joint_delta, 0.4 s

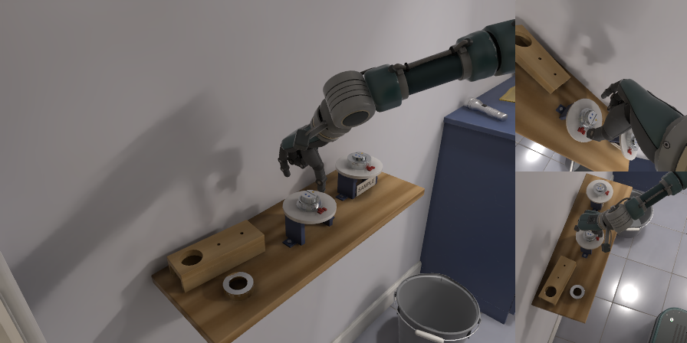R joints 109 36 -118 93 66 -55 59, 655 -133 148, 3 -14 -99, 99 10 1, 50, tips 15 2 125, 15 91 126, 6 43 74, -10 41 66, -22 39 59. Torso joints 708. Camera 153 362 573, 69 -52 -50, -63 -77 -7

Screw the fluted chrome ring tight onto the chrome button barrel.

R497485505508563618232499t500500500i500500500m500500499r500500500l500500500
